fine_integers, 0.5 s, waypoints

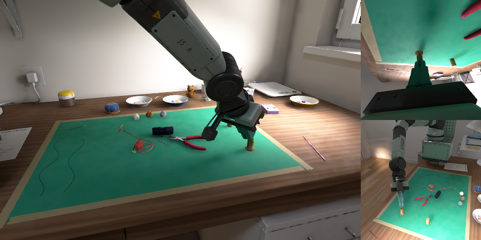R 713 -19 53, 54 33 -78, -52 85 0, 2. Camera 411 -501 327, 22 89 -40, 97 -24 -1
71339,-1935,5342,-6752,23822,2404,245

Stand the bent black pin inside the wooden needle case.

71379,-2020,4726,-6741,23824,2405,3845
